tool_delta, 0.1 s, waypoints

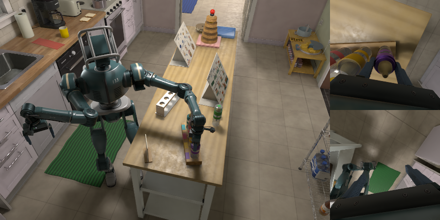R -683 1044 915, -1 100 -1, -90 -1 -43, 110. L 182 1162 965, 0 100 0, -22 0 -98, 54. Base. Camera 1297, 0 67 74, 100 0 0

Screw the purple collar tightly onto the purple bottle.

R502500500500500502500 L501500513500500575490 B500500500
